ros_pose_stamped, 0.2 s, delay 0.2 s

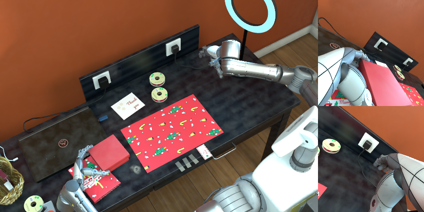R 739 -146 149, 0 0 -100, 100 -5 0, 104, tips 7 -26 126, 25 128 124, 6 128 125, -11 129 121. L 602 504 94, 8 -94 -32, -100 -9 0, 104, tips 8 15 129, 25 -122 128, 7 -122 128, -10 -119 128. Camera -292 665 1639, 52 -27 -81, -51 -86 -4
right_pose: {position: {x: 0.7387, y: -0.1462, z: 0.1485}, orientation: {x: 0.725, y: 0.689, z: -0.001, w: 0.002}}
right_gripper: {position: 0.1037}
right_thumb: {thumb_x: 0.0069, thumb_y: -0.0255, thumb_z: 0.1257}
right_index: {index_x: 0.0254, index_y: 0.1283, index_z: 0.1245}
right_middle: {middle_x: 0.0061, middle_y: 0.1280, middle_z: 0.1253}
right_ring: {ring_x: -0.0110, ring_y: 0.1288, ring_z: 0.1215}
left_pose: {position: {x: 0.6021, y: 0.5044, z: 0.0936}, orientation: {x: 0.602, y: -0.548, z: 0.428, w: 0.393}}
left_gripper: {position: 0.1037}
left_thumb: {thumb_x: 0.0082, thumb_y: 0.0154, thumb_z: 0.1291}
left_index: {index_x: 0.0251, index_y: -0.1216, index_z: 0.1283}
left_middle: {middle_x: 0.0067, middle_y: -0.1218, middle_z: 0.1280}
left_ring: {ring_x: -0.0102, ring_y: -0.1190, ring_z: 0.1280}

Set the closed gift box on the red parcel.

right_pose: {position: {x: 0.7387, y: -0.1461, z: 0.1484}, orientation: {x: 0.725, y: 0.689, z: 0.000, w: 0.001}}
right_thumb: {thumb_x: 0.0068, thumb_y: -0.0261, thumb_z: 0.1249}
right_index: {index_x: 0.0254, index_y: 0.1282, index_z: 0.1245}
right_middle: {middle_x: 0.0060, middle_y: 0.1278, middle_z: 0.1254}
left_pose: {position: {x: 0.5830, y: 0.5925, z: 0.0847}, orientation: {x: 0.608, y: -0.540, z: 0.435, w: 0.388}}
left_thumb: {thumb_x: -0.0008, thumb_y: -0.0116, thumb_z: 0.1321}
left_index: {index_x: 0.0244, index_y: -0.1057, index_z: 0.1323}
left_middle: {middle_x: 0.0066, middle_y: -0.1140, middle_z: 0.1299}
left_ring: {ring_x: -0.0091, ring_y: -0.1125, ring_z: 0.1295}
